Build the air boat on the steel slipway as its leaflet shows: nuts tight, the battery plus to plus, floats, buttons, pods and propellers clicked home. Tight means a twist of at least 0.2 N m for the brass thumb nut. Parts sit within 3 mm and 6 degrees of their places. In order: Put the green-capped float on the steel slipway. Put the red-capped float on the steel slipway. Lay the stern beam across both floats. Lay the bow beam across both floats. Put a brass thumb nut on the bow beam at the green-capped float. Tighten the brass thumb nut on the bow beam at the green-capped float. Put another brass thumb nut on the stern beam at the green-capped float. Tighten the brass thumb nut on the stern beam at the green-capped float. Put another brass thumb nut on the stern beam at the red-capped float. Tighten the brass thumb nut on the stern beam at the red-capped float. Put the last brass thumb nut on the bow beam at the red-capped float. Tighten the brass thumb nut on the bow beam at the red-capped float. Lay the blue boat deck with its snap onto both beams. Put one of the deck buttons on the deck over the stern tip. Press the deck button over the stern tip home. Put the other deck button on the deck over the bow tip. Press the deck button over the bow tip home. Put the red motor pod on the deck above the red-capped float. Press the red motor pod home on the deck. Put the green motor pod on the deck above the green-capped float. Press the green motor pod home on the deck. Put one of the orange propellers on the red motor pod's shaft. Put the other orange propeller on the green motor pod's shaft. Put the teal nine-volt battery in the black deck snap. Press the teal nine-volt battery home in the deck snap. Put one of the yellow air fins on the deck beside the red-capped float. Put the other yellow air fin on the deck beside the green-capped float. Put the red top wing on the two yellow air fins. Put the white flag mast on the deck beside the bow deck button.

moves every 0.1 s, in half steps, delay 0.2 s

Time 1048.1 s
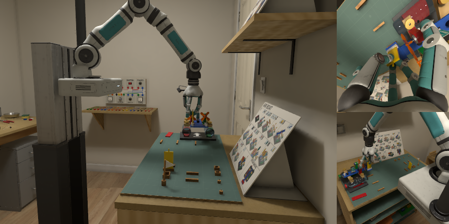C509 R534550578501600503600499491003t500492647i589471645m507508647r494508646l411471645e462415564

Rt500501500m500499500r500499500
Rt500499500m500501500r500501500
Rm500501500r499501500
Rt500499499m501501499
Rt500499499i502499499r499501499l498499499
Rt500494499i506498497m503503499r498503499l494498497
Rt500491500i514495492m504505500r496506500l487496493
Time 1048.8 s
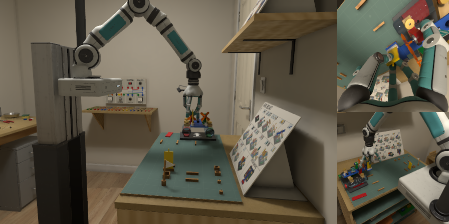C509 R534549578501600503600499491007t500490647i589471645m507509647r492510647l411471645e462415564

Rt500493500i514496492m503505500l487496492
Ri515495490r498503501l487496491
Ri509497494l489496491
Ri507498495
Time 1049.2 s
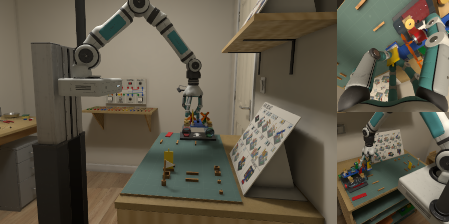C509 R534550578501600503600499491019t500482646i600468639m511513646r489514646l401468640e462415564

Ri505498496l494498496
hold
Ri502499498l498499498
Rl499500499
